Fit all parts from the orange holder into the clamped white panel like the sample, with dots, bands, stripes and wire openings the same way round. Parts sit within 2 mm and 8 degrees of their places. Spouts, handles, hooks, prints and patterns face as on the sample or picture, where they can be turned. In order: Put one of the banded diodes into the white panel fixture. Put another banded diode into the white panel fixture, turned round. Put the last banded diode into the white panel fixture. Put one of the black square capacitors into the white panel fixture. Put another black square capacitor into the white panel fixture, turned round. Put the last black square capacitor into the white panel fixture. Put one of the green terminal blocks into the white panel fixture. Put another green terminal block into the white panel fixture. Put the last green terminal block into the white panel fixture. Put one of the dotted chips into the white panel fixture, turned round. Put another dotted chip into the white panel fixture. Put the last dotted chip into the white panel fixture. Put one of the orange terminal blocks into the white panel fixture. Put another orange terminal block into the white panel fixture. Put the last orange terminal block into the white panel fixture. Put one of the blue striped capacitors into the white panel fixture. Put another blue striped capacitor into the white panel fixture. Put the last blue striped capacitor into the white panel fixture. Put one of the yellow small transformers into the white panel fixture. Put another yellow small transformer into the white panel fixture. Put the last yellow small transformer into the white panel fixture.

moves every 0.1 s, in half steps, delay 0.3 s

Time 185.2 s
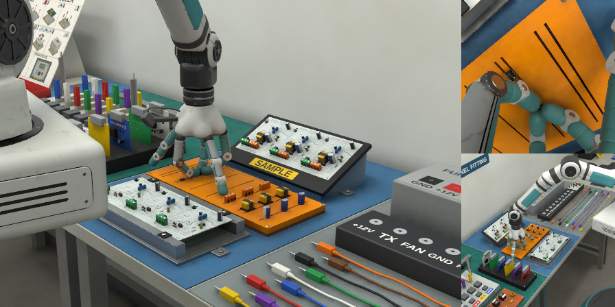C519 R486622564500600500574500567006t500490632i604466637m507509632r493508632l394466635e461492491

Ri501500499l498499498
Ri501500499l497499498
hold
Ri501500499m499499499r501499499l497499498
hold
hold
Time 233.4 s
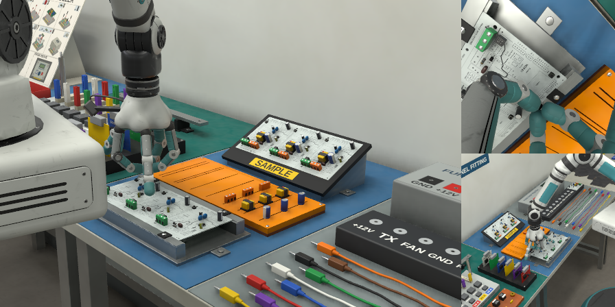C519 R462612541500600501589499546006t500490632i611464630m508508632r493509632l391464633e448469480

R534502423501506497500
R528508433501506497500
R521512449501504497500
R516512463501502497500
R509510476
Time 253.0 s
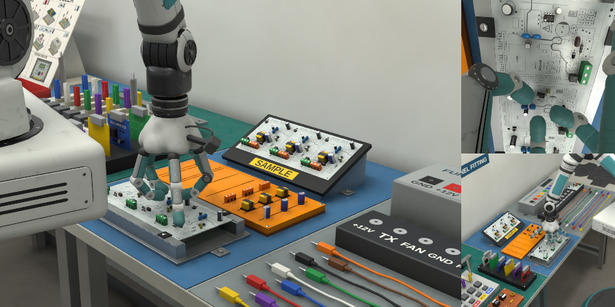C519 R476614514500600500401500514024t500480633i608465634m512516632r488516632l387464629e457461470

R501510497t500505497i501500499m497495497r503496497l506502505
R501508497t500499501i504499496m500501501r500500501l499500499
R499506498m501502502
R499502498m502503503
R499502498t500498502
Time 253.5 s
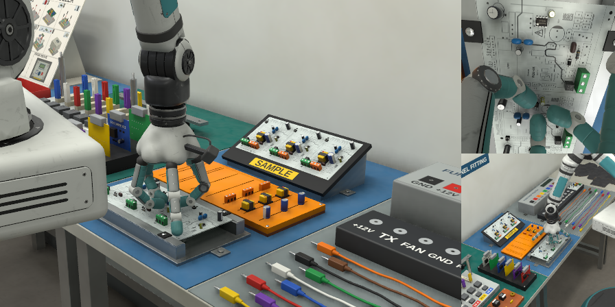C519 R475617513500600500401500514016t500485630i610464632m510513631r490513631l390464631e458463471

Rt500499501
hold
hold
R501498495
R503498494
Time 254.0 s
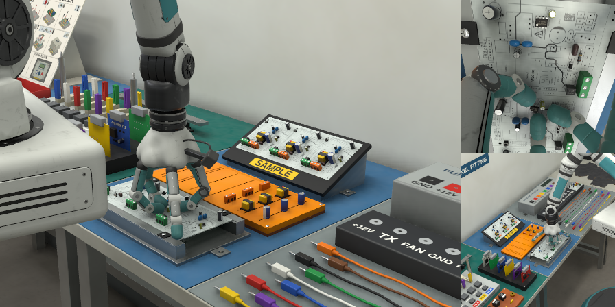C519 R475619513500600500401500514019t500482633i613463629m511514632r490514633l387464629e458464472

hold
hold
hold
R501498497
hold
R500498496
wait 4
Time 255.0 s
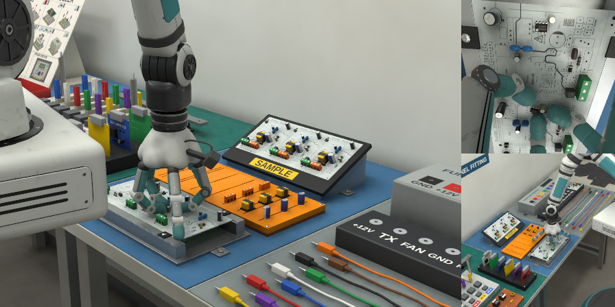C519 R476618512500600500401500514020t500482633i613463629m511514632r489514633l387464629e459464472

R501498497
hold
R501498497
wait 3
R500498496
R501498495r500500499
hold
hold
Rr501499499
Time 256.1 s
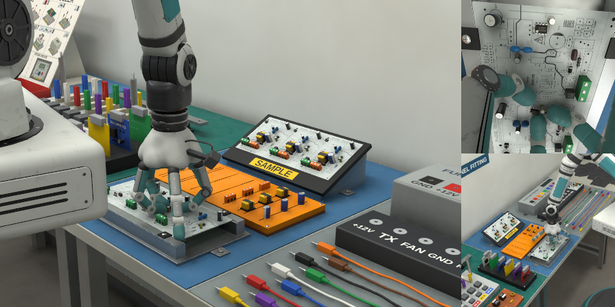C519 R476618512500600500401500514020t500482633i613463629m511514632r489515633l387464629e459464472

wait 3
R501498495r501498500
Rr502498500
hold
Rr502497499
Rr502497498
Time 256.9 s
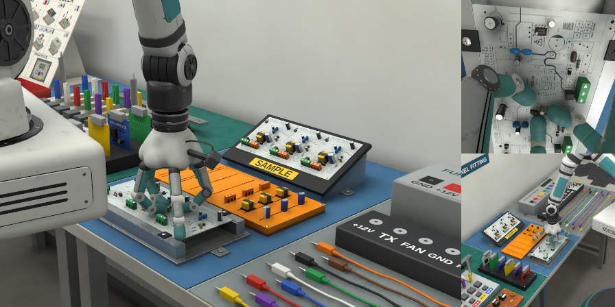C519 R476618512500600500401500514021t500482633i613463629m511514632r489516633l387464629e459463471

hold
R497498499r502496498
R495498503
R495496503r502497498
R497494502
R498492501r499501500
R502490499r499502501
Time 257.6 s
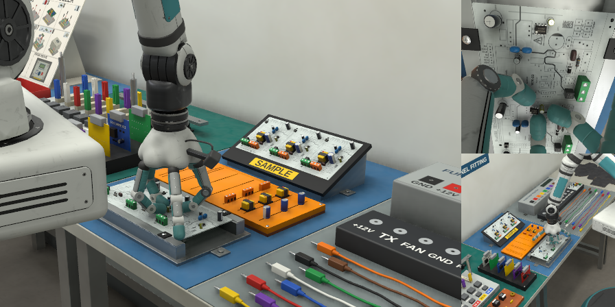C519 R476618512500600500401500514019t500482633i613463629m511514632r490513632l387464629e459464472

R502490496
R501492495
hold
R501498497
hold
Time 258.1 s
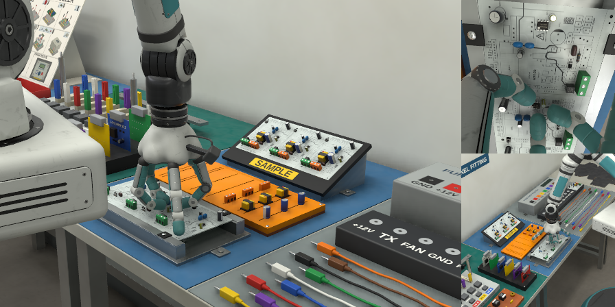C519 R476617513500600500401500514019t500482633i613463629m511514632r490514632l387464629e458463471

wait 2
R503498494
R507500492
R507500492
R505500493
R501502495
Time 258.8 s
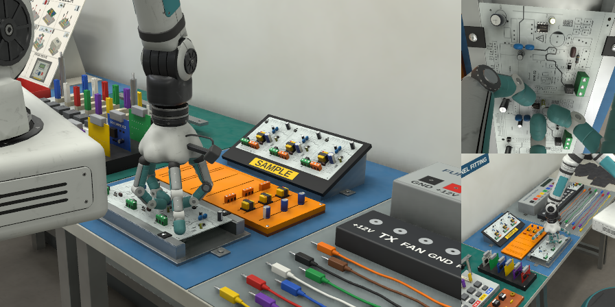C519 R476616512500600500401500514019t500482633i613463629m511514632r490514632l387464629e459462470

R501504497
hold
hold
hold
R499500498
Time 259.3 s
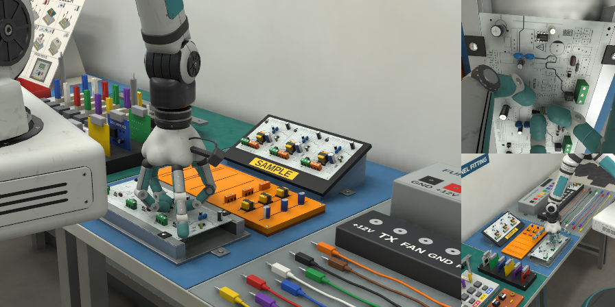C519 R477617511500600500401500514020t500482633i613463629m511514632r490514632l387464629e460463470

R499502498
R499502498
R501502497
Rr499501501
hold
hold
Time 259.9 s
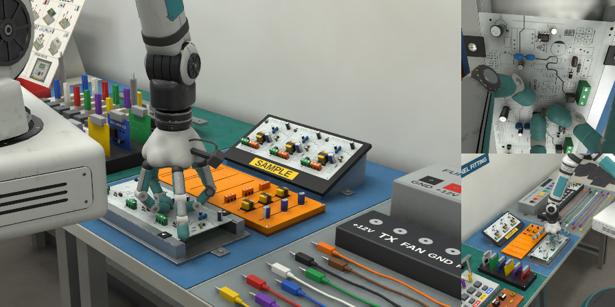C519 R478618511500600500401500514019t500482633i613463629m511514632r490514632l387464629e460463471

R501498497
R502496499
R502496499
R503498498
R501502497
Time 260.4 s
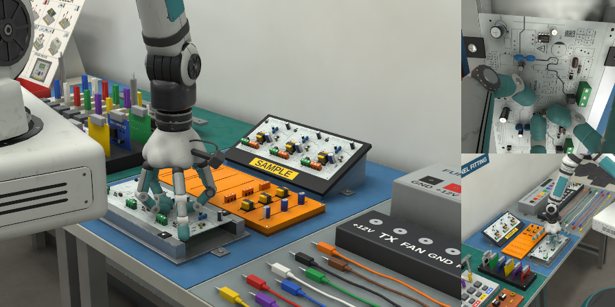C519 R478618511500600500401500514020t500482633i613463629m511514632r490515632l387464629e460463471

R501504497
hold
hold
Rr499500501
hold
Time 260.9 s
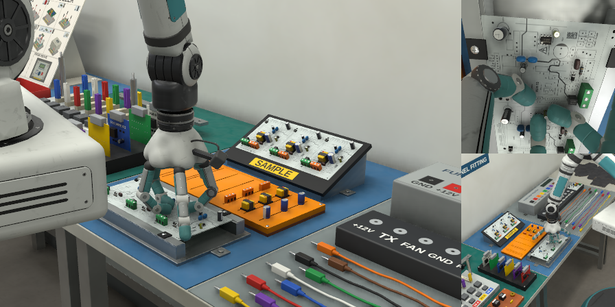C519 R478618511500600500401500514020t500482633i613463629m511514632r490515632l387464629e460464471

R499500498t500498500m501502500r498501501
R499494498r497502502
R499488498
R494482501
R490478503r500501500
R489480509r501500499
R492482514
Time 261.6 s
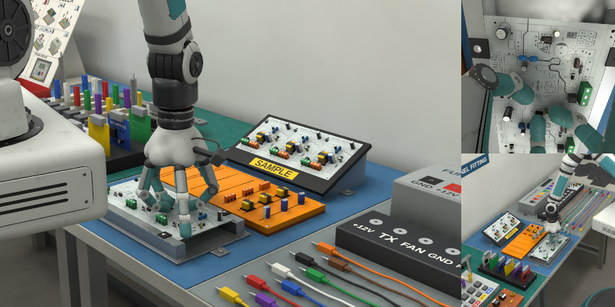C519 R478617512500600500401500514024t500480633i613463629m511516632r488516633l387464629e460463470

R494488513
R494494506
hold
hold
R501498497
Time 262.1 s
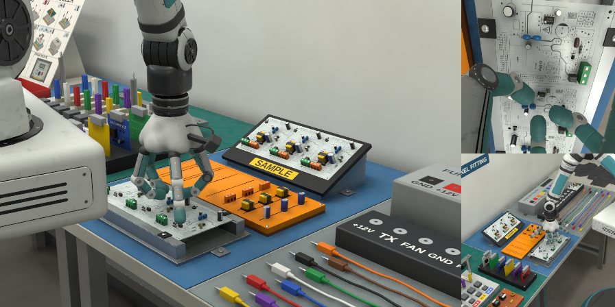C519 R476613515500600500401500514024t500480633i613463629m512516633r488516633l387464629e457461469

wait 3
R510498506502492499500t500497500m502502500r498502500
R525498516502482499500
R537498525500474500500t500497500
R549498534500466500500
R562498543500458500500
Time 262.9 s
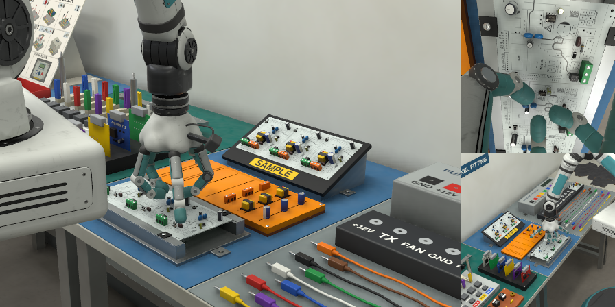C519 R478613516500600500400500510026t500479633i613463629m512517632r488517633l387464629e458462470

R570498550500452500500
R574498549500450500500
R574498548502450499500
R564500544502454499500
R553502536502462499500
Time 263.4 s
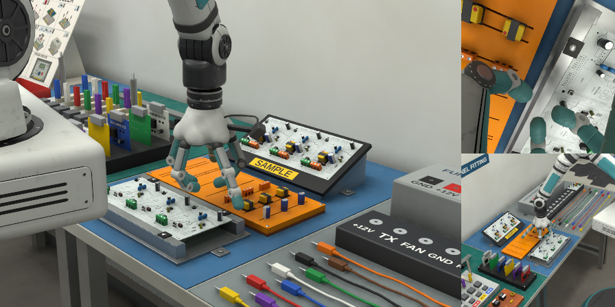C519 R492613526500600500403499477030t500477633i613463629m513518633r487518633l387464629e465468473

R537508525502474499500
R521512513502486499500
R507508505
hold
R499498498499500498500
